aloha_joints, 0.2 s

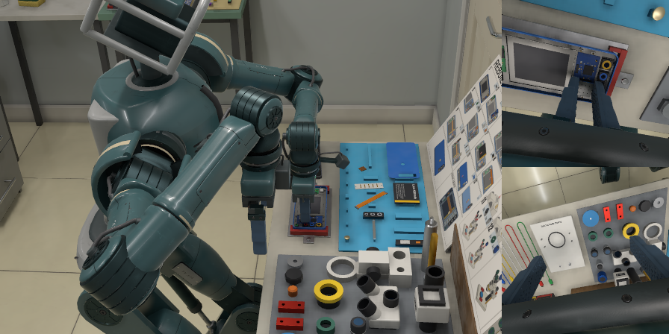R joints 150 75 -109 126 -53 112 -124, 270 -306 327, 0 0 -100, -1 100 0, 110. L joints 62 32 -80 126 -113 100 89, 313 82 36, 1 0 -100, -1 -100 -1, 18. Torso joints 334. Base. Camera 397 -1193 1061, -13 81 -57, 99 11 -6
[1.078, 0.565, -1.392, 2.202, -1.969, 1.737, 1.558, 0.17, 2.618, 1.311, -1.899, 2.202, -0.926, 1.958, -2.173, 1.00, 0.334, 0.000, 0.000, 0.000]

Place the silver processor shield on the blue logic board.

[1.076, 0.568, -1.390, 2.200, -1.968, 1.733, 1.557, 0.15, 2.618, 1.311, -1.899, 2.202, -0.926, 1.958, -2.173, 1.00, 0.334, 0.000, 0.000, 0.000]
